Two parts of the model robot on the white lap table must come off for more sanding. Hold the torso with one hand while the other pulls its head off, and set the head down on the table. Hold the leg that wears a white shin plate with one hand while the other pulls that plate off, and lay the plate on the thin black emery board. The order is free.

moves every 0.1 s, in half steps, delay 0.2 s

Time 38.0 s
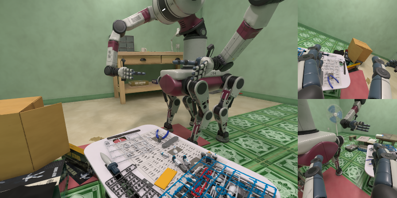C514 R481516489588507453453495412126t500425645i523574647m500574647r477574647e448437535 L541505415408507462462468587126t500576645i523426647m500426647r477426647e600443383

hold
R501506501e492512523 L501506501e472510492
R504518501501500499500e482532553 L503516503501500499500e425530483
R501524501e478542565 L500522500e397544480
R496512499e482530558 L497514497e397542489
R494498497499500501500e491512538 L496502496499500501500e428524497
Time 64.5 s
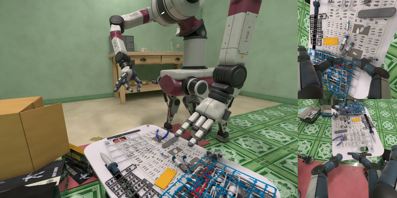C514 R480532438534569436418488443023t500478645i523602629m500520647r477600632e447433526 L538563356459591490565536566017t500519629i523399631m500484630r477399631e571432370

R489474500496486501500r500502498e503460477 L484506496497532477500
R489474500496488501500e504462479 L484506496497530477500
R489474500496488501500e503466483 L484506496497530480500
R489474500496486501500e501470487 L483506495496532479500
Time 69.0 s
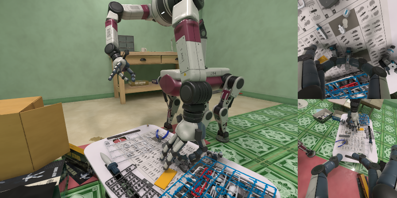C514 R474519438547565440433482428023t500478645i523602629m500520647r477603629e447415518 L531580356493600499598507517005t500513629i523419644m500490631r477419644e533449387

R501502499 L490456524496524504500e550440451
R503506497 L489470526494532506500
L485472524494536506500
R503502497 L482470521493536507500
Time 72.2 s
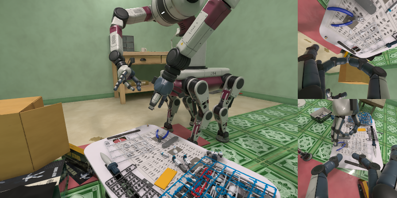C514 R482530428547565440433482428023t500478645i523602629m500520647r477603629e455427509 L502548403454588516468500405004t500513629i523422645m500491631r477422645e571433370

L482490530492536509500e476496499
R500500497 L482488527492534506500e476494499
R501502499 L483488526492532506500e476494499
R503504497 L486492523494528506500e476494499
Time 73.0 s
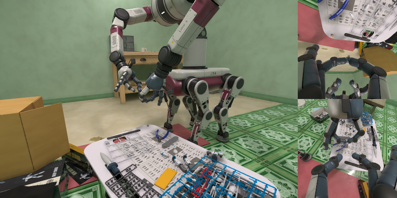C514 R483531427547565440433482428023t500478645i523602629m500520647r477603629e457428508 L496544413456586527431487429004t500513629i523422645m500491631r477422645e563432370

hold
hold
Lt500497499m500509494
L501502499500498500500
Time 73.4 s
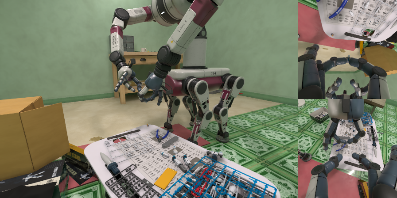C514 R483531427547565440433481428023t500478645i523602629m500520647r477603629e457428508 L495543414457586528430487430004t500513629i523422645m500491631r477422645e562431370

L503502497500494500500
L506502491501488499500
L511506486504480496500
L514508477507472496500
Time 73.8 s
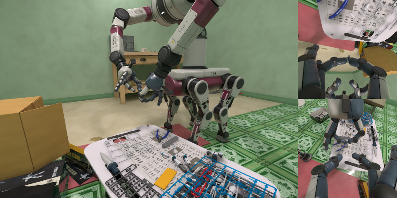C514 R483531427547565440433482428023t500478645i523602629m500520647r477603629e457428508 L496544413456586527432488428004t500513629i523422645m500491631r477422645e563432370

L517510472507468496500
L519510471506464494500
L519510471507462493500
L518508470507464493500
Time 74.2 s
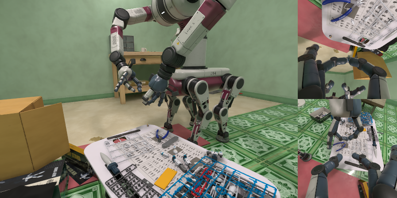C514 R483531427547565440433482428023t500478645i523602629m500520647r477603629e457428508 L499545408454586521448494415004t500513629i523422645m500491631r477422645e569434371

L518510470507464493500
L518510470507464493500
L517510472507464496500
L517510472507462496500
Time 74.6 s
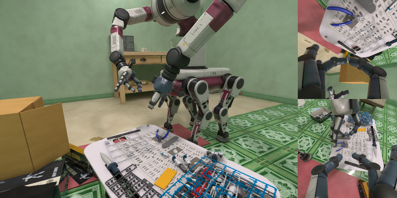C514 R483531427547565440433482428023t500478645i523602629m500520647r477603629e457428508 L503548402454588513473501404004t500513629i523422645m500491631r477422645e576436372

L519510471507462493500
L518510470507464493500
L518510470507464493500
L517510472507464493500
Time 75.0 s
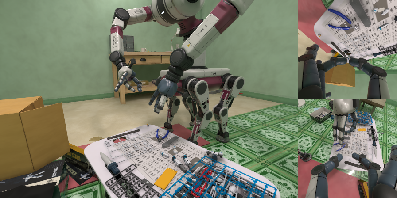C514 R483531427547565440433482428023t500478645i523602629m500520647r477603629e457428508 L506550395456590506500507400004t500513629i523422645m500491631r477422645e581438373

L517508472507464493500
L518510470506464494500
L518510470506464494500
L517510472507464493500e510506504
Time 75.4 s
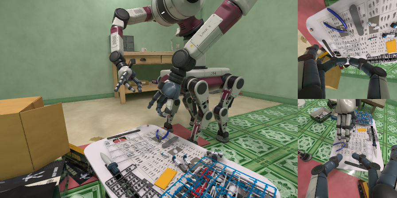C514 R483531427547565440433482428023t500478645i523602629m500520647r477603629e457428508 L510552389460591499527511404004t500513629i523422645m500491631r477422645e583438373

L517510472508462494500
L519510471507462493500
L518510470507464493500
L517510472507464493500
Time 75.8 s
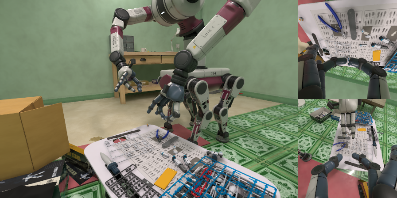C514 R483531427547565440433482428023t500478645i523602629m500520647r477603629e457428508 L514554382465593494553514416004t500513629i523422645m500492631r477422645e585439374

L517510472507464493500
L517508472507464493500
L517508469507464493500
L517510472507464493500
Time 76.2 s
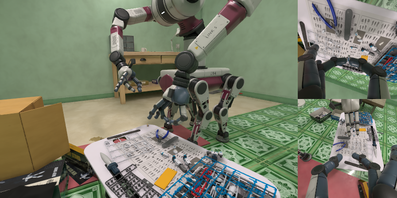C514 R483531427547565440433482428023t500478645i523602629m500520647r477603629e457428508 L518556376472596491574515434004t500513629i523422645m500492631r477422645e585439374

L517512472506464494500
L517512472506464494500
L518514470507464493500
L515516470508466494500
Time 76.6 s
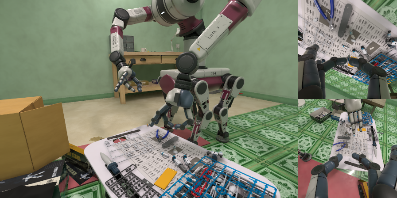C514 R483531427547565440433482428023t500478645i523602629m500520647r477603629e457428508 L522558370479597489589514457004t500513629i523422645m500492631r477422645e584440374

L515520473507468496500
L514522474506468494500
L514524474506468494500
L515526473506470494500
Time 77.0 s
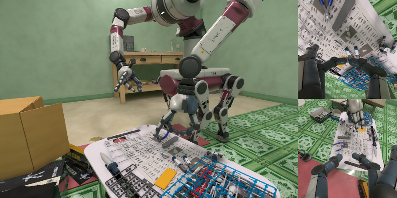C514 R483531427547565440433482428023t500478645i523602629m500520647r477603629e457428508 L525562364486598490598512482004t500513629i523422645m500492631r477422645e582442375

L514526474506470494500
L514526474506470494500
L512526476506470494500
L514528477506472494500
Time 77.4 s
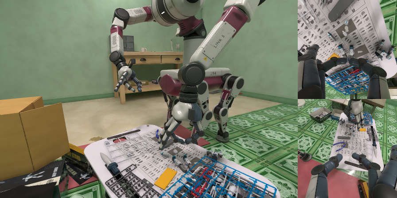C514 R483531427547565440433482428023t500478645i523602629m500520647r477603629e457428508 L528568358492599492600508505004t500513629i523422645m500492631r477422645e579445376

L510530484504482496500
L506530491501492499500e487530519
L501520496
hold
